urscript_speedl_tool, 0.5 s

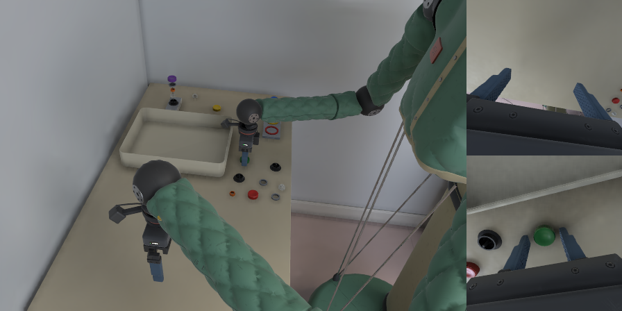R 89 984 1128, 0 100 0, 12 0 99, 52. L -114 728 514, 0 100 0, 12 0 99, 110. Base. Camera 1803, 3 65 76, 100 -4 0

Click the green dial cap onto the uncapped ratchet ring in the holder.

speedl(in_tool([-0.001, 0.001, 0.002, 0.00, 0.00, 0.00]), a=5) # right
rq_move(206) # right
speedl(in_tool([0.000, 0.000, 0.000, 0.00, 0.00, 0.00]), a=5) # left
rq_move(0) # left
set_base([0.000, 0.000, 0.000])
